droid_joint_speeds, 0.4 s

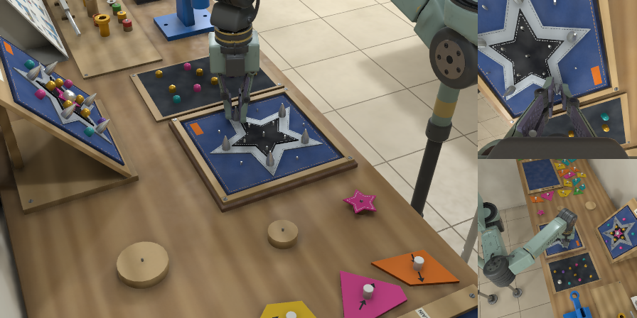R joints 88 110 -81 117 -68 89 144, 599 -176 34, 0 0 -100, 92 -39 0, 12. Torso joints 573. Base. Camera 979 637 681, -32 -69 -65, -90 44 -2

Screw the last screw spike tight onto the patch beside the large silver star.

[0.02, 0.09, -0.05, 0.00, 0.06, -0.08, 0.56, 0.94, 0.000, 0.000, 0.000, 0.000]
